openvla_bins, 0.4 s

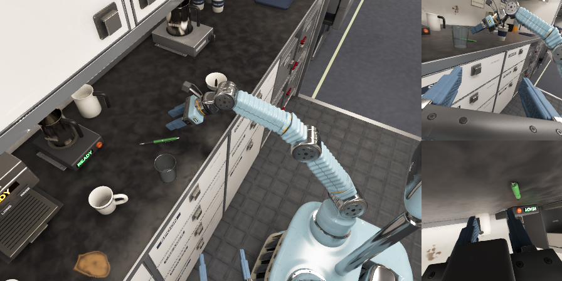R -134 -72 1030, -82 30 49, -5 80 -59, 49. L 29 304 766, -13 -75 65, 99 -8 10, 94. Camera 1760, -1 -59 -80

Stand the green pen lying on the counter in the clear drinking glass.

126 163 125 127 135 104 124 128 128 128 128 128 128 255
